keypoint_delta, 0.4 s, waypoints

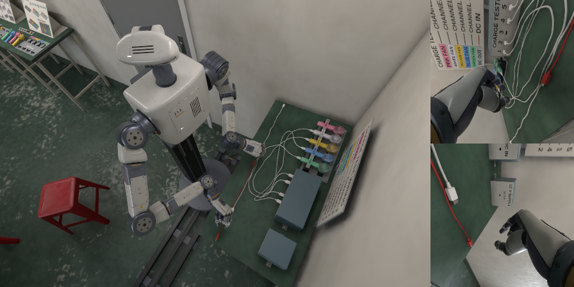R -93 1110 192, -19 61 -77, 96 -6 -29, 10, tips 14 29 124, 15 64 125, 6 43 74, -10 40 66, -21 39 60. L 127 1109 588, 50 73 47, -73 6 68, 9, tips 15 -30 124, 15 -64 126, 6 -44 74, -10 -40 66, -21 -39 59. Base. Camera 1214, -10 86 50, 99 11 0

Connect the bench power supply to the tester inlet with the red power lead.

R486509461470507524457508516t500500500i500499500m500500500r500500500l500500500 L468522441469478539478479551t500500500i500500500m500500500r500500500l499500499 B500500500
